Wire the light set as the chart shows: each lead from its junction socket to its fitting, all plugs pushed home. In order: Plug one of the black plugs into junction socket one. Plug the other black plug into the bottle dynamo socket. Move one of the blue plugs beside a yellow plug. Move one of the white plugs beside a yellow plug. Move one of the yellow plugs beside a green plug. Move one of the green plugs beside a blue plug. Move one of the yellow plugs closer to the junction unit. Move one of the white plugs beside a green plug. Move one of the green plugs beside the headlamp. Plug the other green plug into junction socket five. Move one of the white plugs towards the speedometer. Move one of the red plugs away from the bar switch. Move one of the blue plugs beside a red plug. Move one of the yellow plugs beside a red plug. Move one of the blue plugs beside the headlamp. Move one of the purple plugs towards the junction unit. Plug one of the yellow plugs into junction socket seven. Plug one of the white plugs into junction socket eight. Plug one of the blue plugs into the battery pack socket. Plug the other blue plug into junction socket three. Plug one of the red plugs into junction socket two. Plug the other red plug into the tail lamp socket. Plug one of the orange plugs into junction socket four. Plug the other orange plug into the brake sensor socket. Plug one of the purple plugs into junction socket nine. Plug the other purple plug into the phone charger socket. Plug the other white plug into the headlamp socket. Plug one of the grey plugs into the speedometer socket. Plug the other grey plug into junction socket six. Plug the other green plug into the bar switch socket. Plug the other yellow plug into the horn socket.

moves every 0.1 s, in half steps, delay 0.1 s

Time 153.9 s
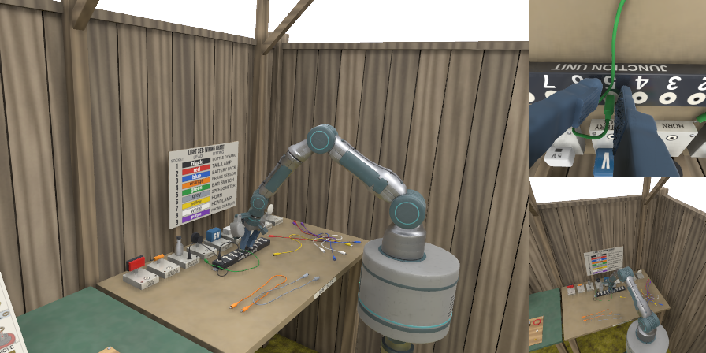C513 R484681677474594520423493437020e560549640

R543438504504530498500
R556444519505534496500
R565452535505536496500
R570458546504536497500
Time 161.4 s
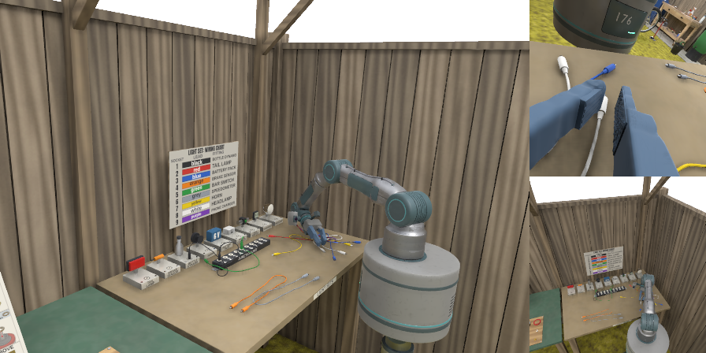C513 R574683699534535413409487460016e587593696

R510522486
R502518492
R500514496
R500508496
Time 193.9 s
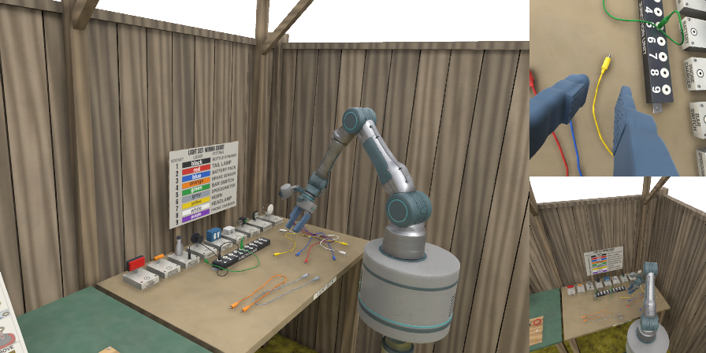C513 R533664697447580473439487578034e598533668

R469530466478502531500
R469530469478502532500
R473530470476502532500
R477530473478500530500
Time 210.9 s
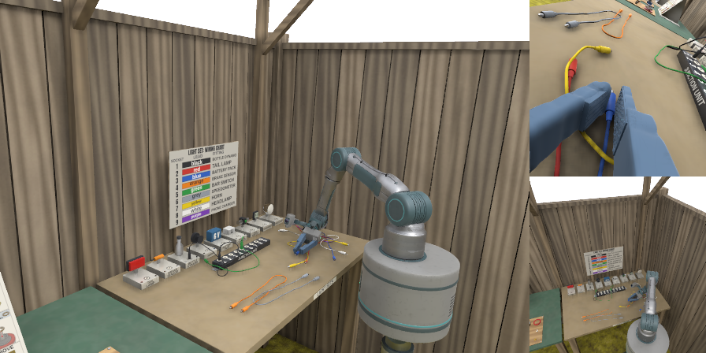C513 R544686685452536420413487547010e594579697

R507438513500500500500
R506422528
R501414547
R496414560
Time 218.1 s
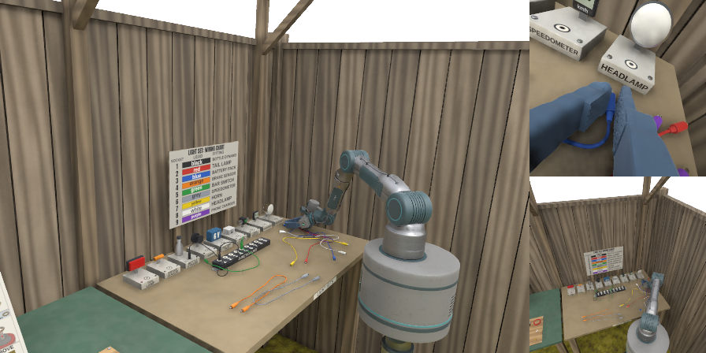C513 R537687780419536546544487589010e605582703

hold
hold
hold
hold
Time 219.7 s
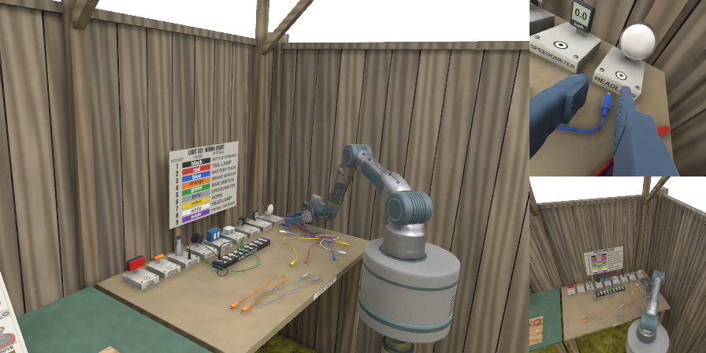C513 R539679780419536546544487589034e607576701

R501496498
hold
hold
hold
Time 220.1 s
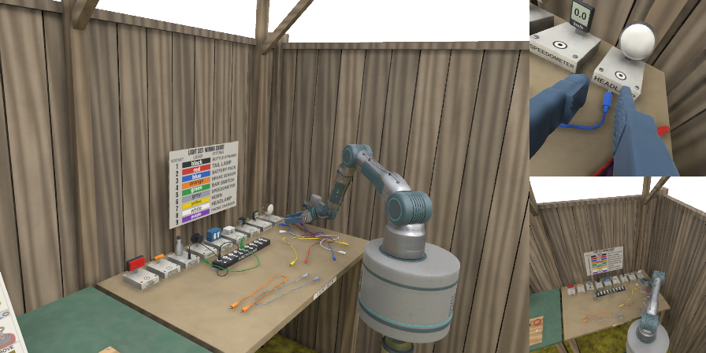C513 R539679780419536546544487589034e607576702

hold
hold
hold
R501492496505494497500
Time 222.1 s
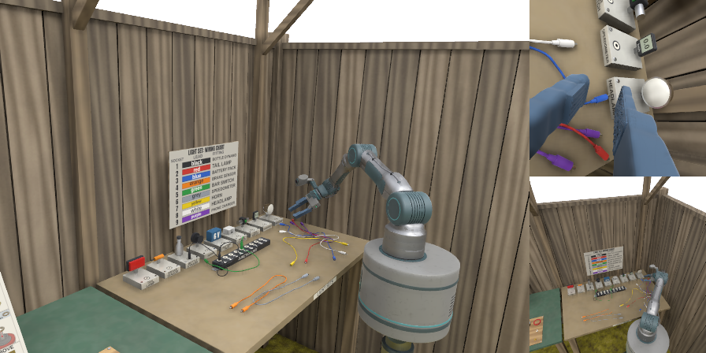C513 R541668777419558497458444571034e614575703

R506480495519470485500
R506480495522470484500
R506482495522470482500
R508482496521472481500
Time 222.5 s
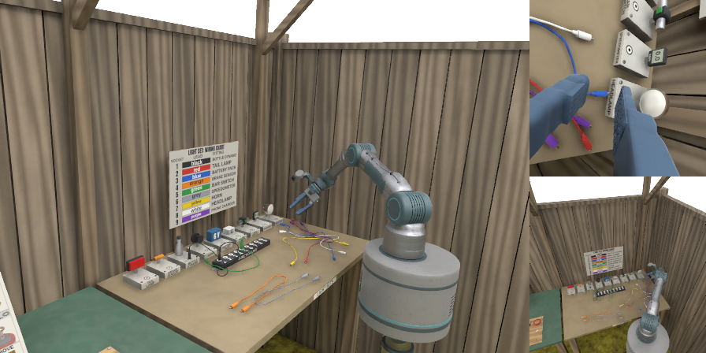C513 R543664777428569490437441551034e612575703

R507482498520472483500
R507482498520472483500
R508482496521472482500
R508480496522472480500
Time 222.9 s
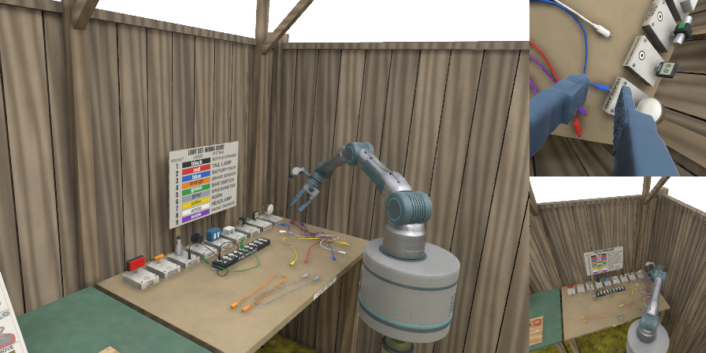C513 R544661777440579488421445528034e609573701

R508480496520472480500
R507480498520474480500
R507482498520474480500
R509480499522474481500
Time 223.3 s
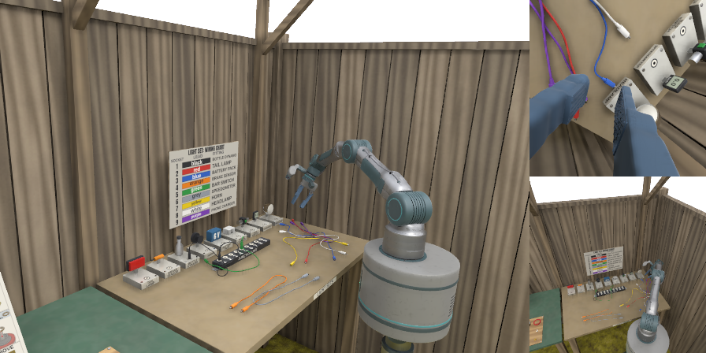C513 R545658777455589490411455503034e606570699

R509480499522474478500
R507480499522474479500
R507482499522476479500
R509480500522476479500
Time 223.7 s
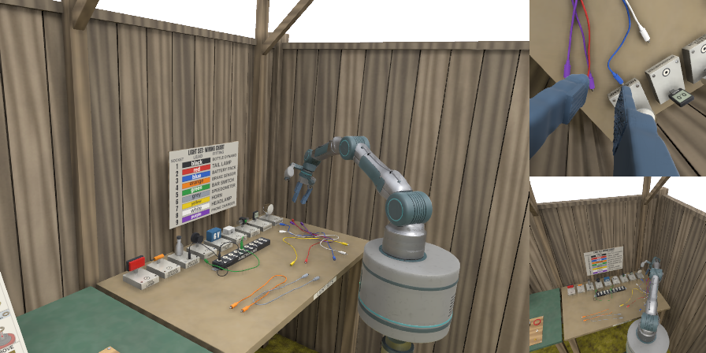C513 R547655778470595497407470479034e602566696

R509478500522476477500
R509480500520476476500
R509484500520478477500
R508488497513486484500
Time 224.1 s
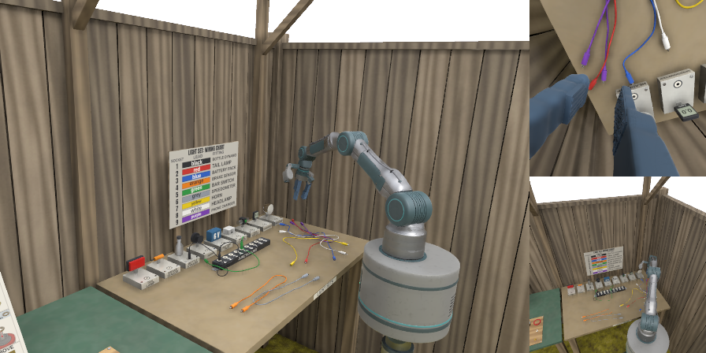C513 R549652778486599509409490460034e598560691

R505492496
hold
hold
R510496498504492488500
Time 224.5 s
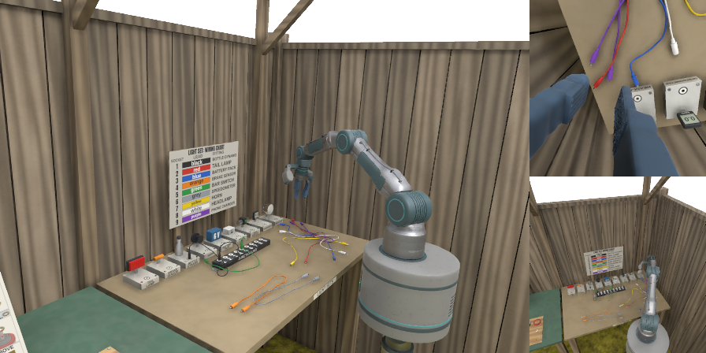C513 R549651778490599512410496456034e597558689

R517494498508482477500
R522494498510478469500
R524496497508478468500
R525496500507478467500
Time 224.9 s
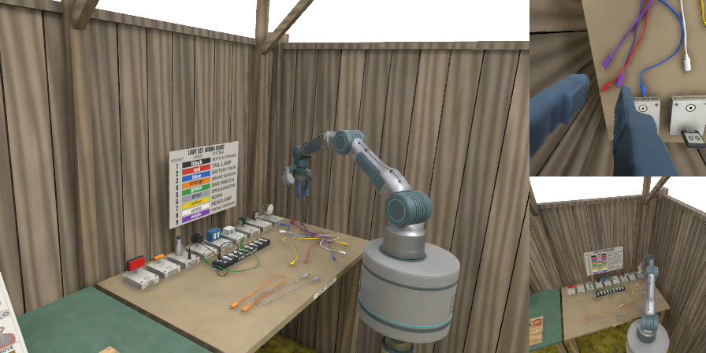C513 R553650779505599516417513445034e594559688

R525496500504478468500
R523496499503478467500
R524496498503478467500
R520502498503476467500
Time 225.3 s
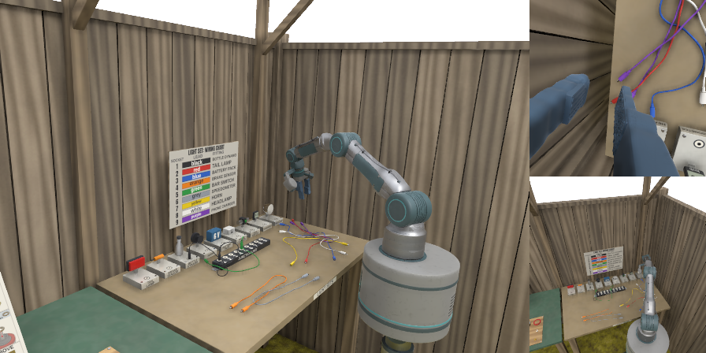C513 R558650779525595521433533434034e590561687

R515506497505476468500
R510510499502476469500
R508510498502474469500
R509514501501474471500
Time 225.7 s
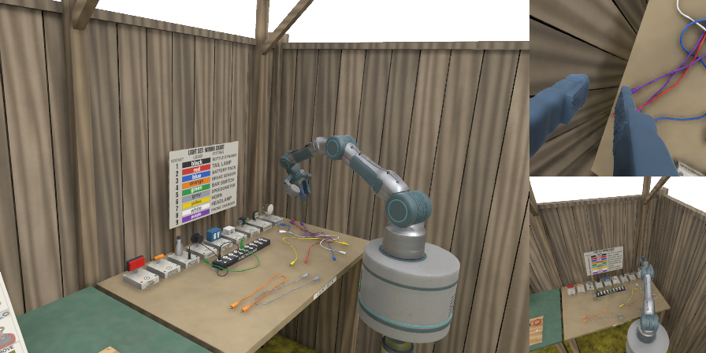C513 R561652780541586529455547424034e586564686

R508512498502474471500
R507512500502474471500
R506512499502474471500
R506514499502472471500
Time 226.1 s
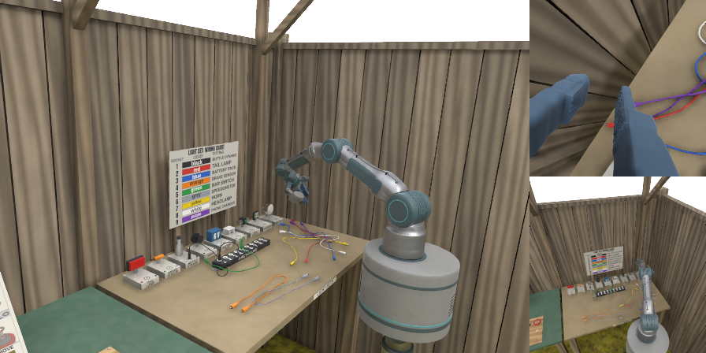C513 R562656780552576539482555418034e581568685

R506512499501472472500
R507512500501472472500
R506510499501472472500
R504512500502472473500
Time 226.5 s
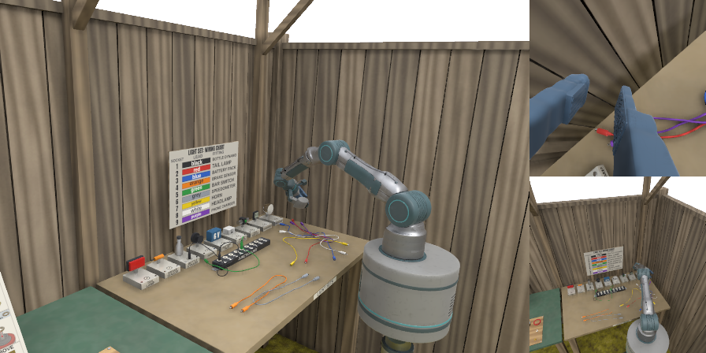C513 R563659781557564551510556418034e578570683

R504512500501472475500
R504514500499470474500
R503512499499470474500
R503512499500470475500
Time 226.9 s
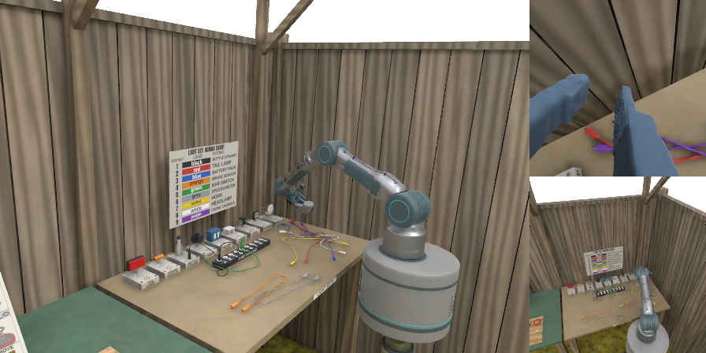C513 R564662782557553563538551423034e576570682

R503512499500470475500
R503512499499470475500
R503514499499470475500
R503514499499468478500
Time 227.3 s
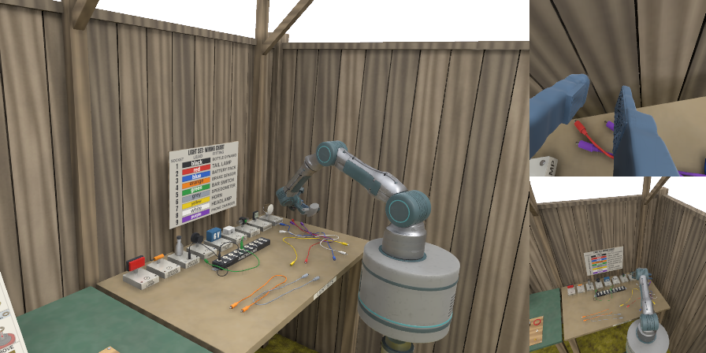C513 R564665782550543575563541434034e576570682

R501514498498468478500
R501512498498468478500
R501514498497468478500
R503514499498468479500
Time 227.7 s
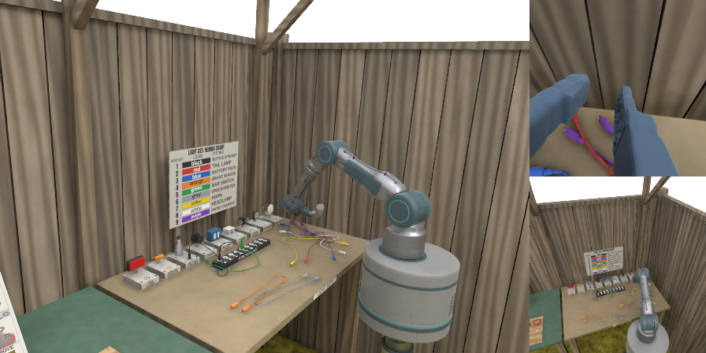C513 R564669783538537585583528451034e577570682

R502514499500468479500
R500514498499468479500
R500514498498466479500
R500514498497466479500
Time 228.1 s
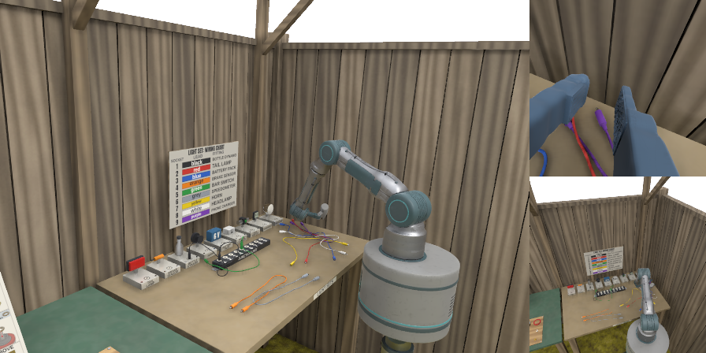C513 R564673783523533592595513472034e579570684

R502516498497466482500
R500516498498466482500
R500516496498466482500
R498514496497466482500
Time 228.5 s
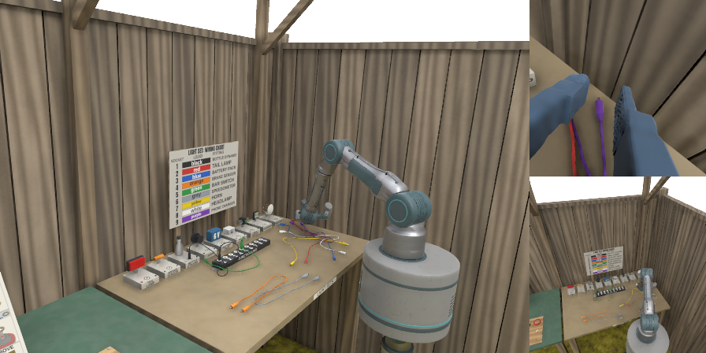C513 R564677783504533594600498496034e584569687

R500512498498470484500
R502508498498476488500
R501506496499484494500
hold
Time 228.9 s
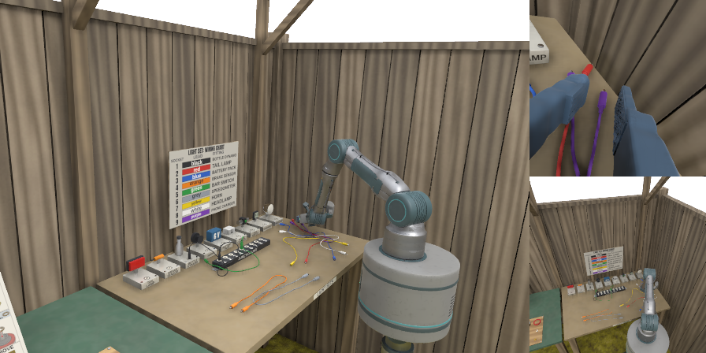C513 R564680783489536593598488516034e589569691

hold
R501496498500500500500
hold
R500498500500502500485
R499504511500508500500
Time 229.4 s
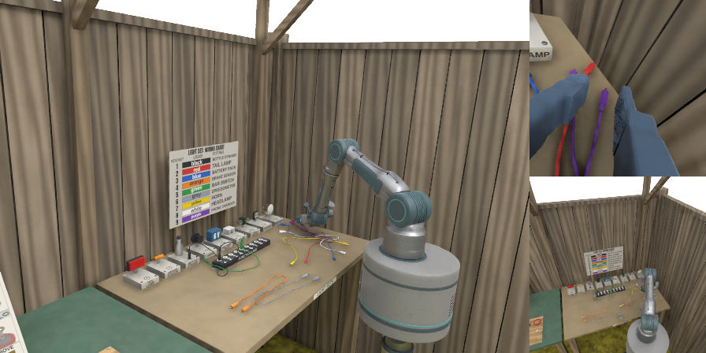C513 R564680783488536593598487518034e590569691

R495512522500514500500
R495518528500516500500
R495522525500514500500
R499522515502510499500
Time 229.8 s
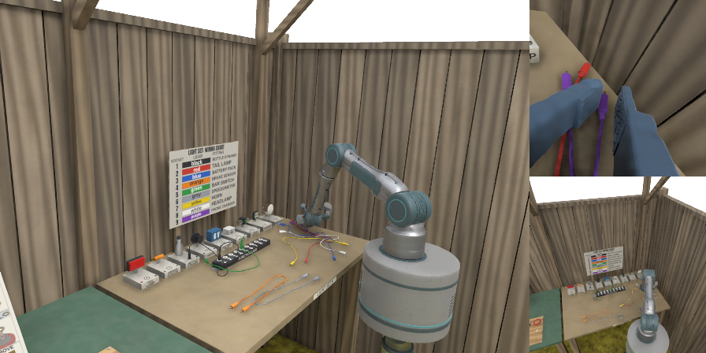C513 R563683788496536593599487509019e588574692

R502518506
R502514499
R502506499500500500500
R504508499497500499491
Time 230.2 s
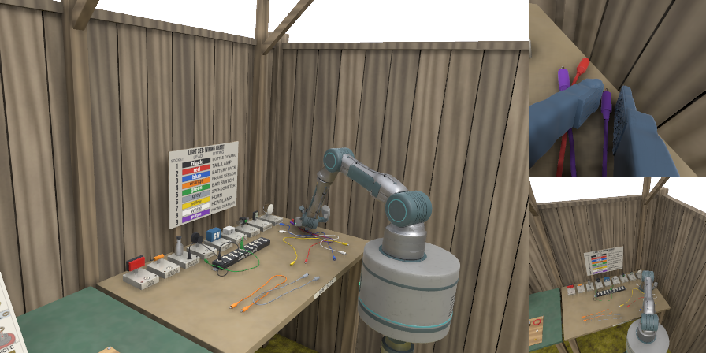C513 R563687790499535594599487506018e586579693

hold
hold
R504504499500500500497
hold
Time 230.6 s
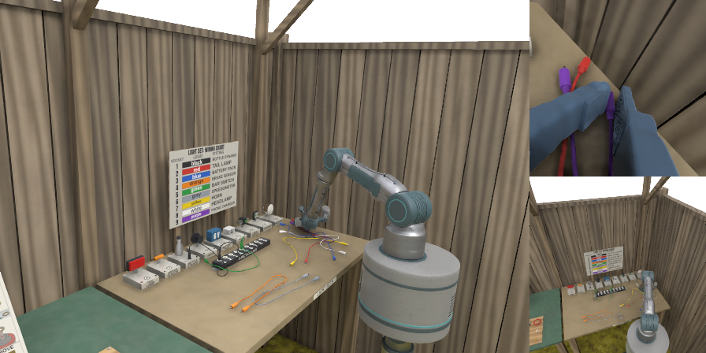C513 R563687790499536593599487506011e586580693

hold
R503490497
R501474497498502501500
R498454494500508504500
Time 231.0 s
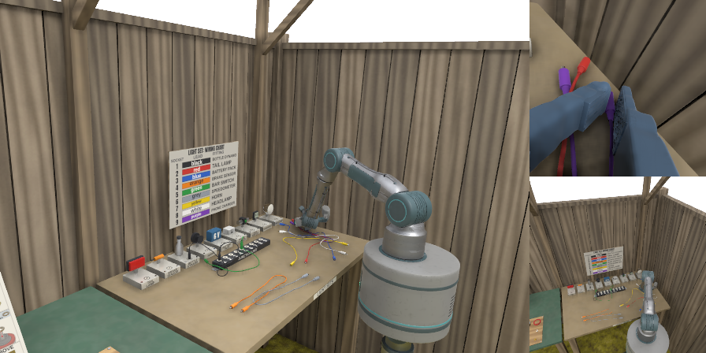C513 R563687790499536593599487506010e586579693

R496440489498516507495
R494436483495528515500
R495436481494536524500
R492438475494542527500
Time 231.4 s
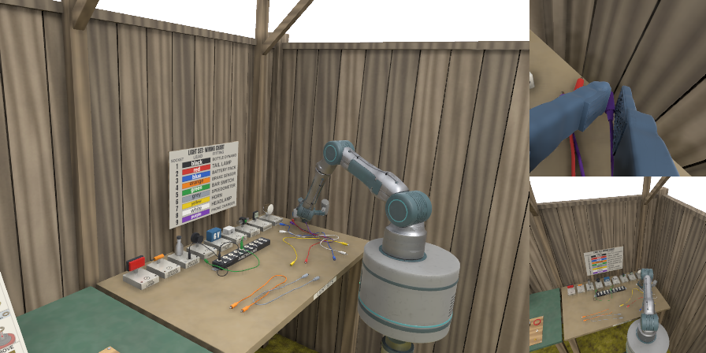C513 R562675788510538592600496491010e584570688

R492440469493544528500
R488442465491546528500
R490442463493544531500
R488444463493544531500
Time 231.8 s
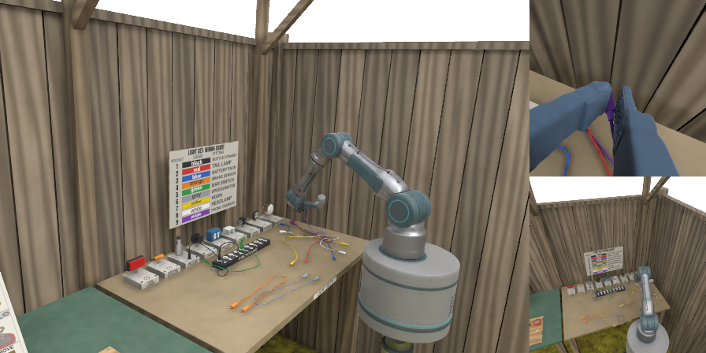C513 R560664782528547583591515460010e580561680

R489448462493544530500
R483458457493544532500
R481470451493542533500
R478480443494542534500
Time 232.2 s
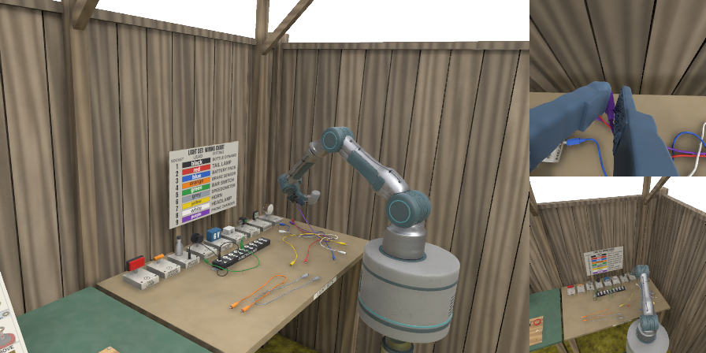C513 R557655773540559570568532434010e579554674

R475490439495542534500
R476498439495542532500
R475504440493542533500
R477516446493542533500
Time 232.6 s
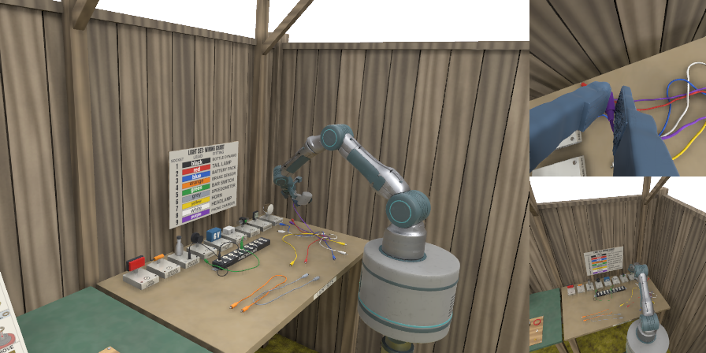C513 R551654761543572555536542417010e578551670

R479530452494542535500
R482544454494540535500
R483546456495540535500
R483546458494540536500
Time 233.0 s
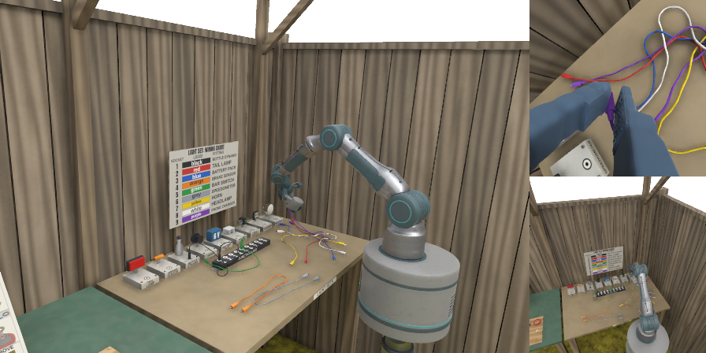C513 R546661751537584539499543410010e577552670

R482544459494540536500
R486528458494540538500
R490506456493538536500
R499480456493538535500
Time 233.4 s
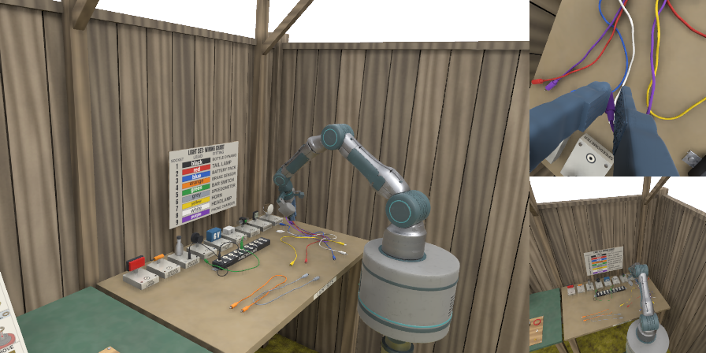C513 R542669743524594526462534414010e578551671

R505462455492540536500
R507452455492540535500
R505452455492538534500
R503464452487538529500
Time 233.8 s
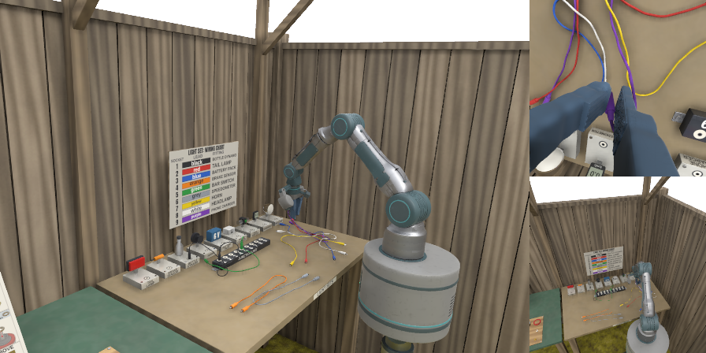C513 R543662734505598518432516428010e587539667

R503482447481538523500
R500508444469532511500
R498528442460526498500
R495538439453522490500
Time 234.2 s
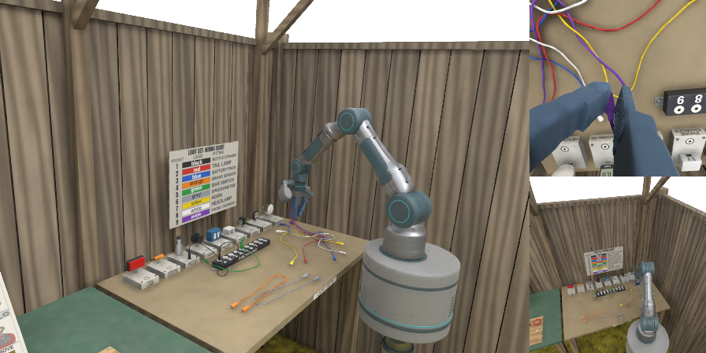C513 R543660723495600501415496447010e592534665

R497538438451520487500
R498534440451518488500
R497534440451516489500
R497534440449514488500
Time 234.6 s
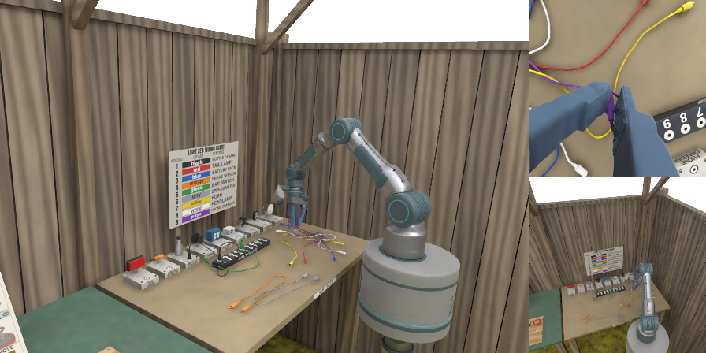C513 R542668711501594467408488463010e587545673

R498534440448514489500
R497532440448512487500
R497532440448512489500
R497532446450510490500
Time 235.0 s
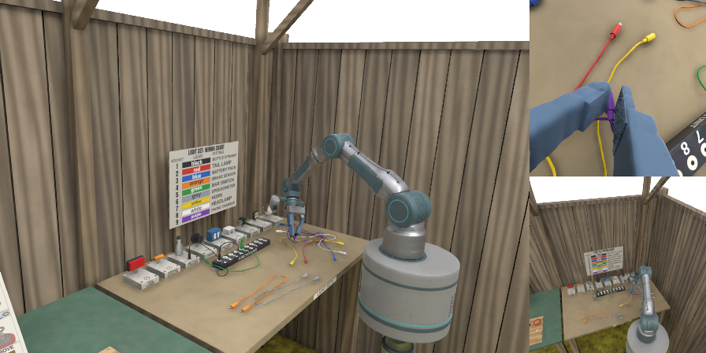C513 R541676698504575434404485477010e582562682

R498532454453508491500
R499534469458504492500
R499534481463504492500
R501526490473504495500
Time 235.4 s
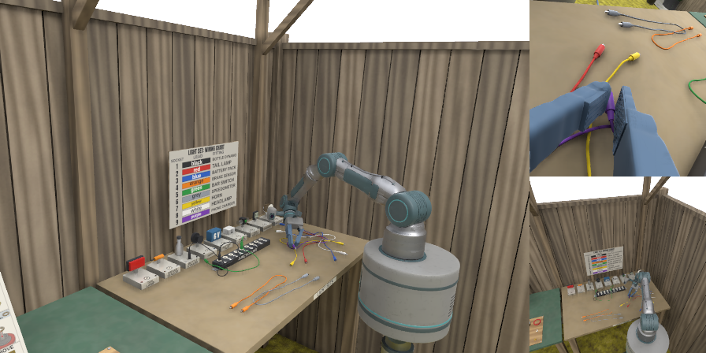C513 R540683691505549413402486486010e579584689

R501518494482502497500
R502508495490500498500
R500502496496500500500
hold
